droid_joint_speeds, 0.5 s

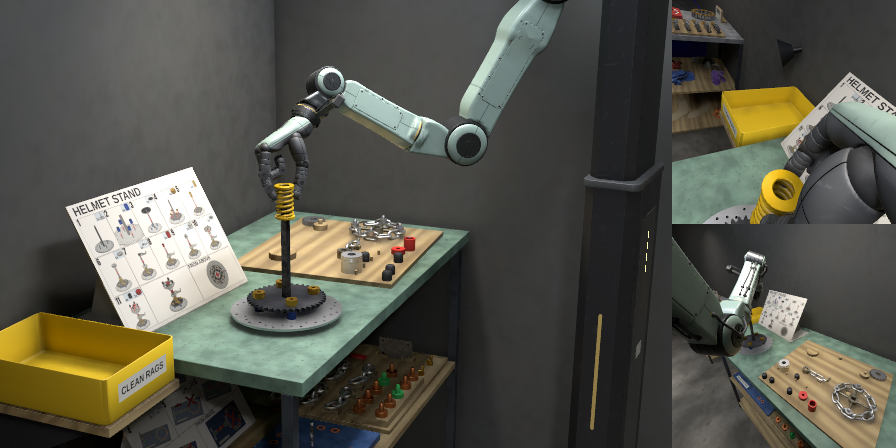R joints -42 22 98 21 -82 3, 462 500 273, -25 25 -94, 64 76 3, 17, tips 20 31 148, 20 80 150, 8 54 75, -13 52 67. Torso joints 837. Camera -607 2163 763, 48 -84 -27, -87 -49 0

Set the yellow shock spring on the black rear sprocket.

[0.00, -0.13, -0.38, 0.05, 0.47, -0.20, 0.98, 0.000, 0.000, 0.000, 0.000, 0.000, 0.000, 0.000, 0.000, 0.000, 0.000, 0.000, 0.000, 0.000]
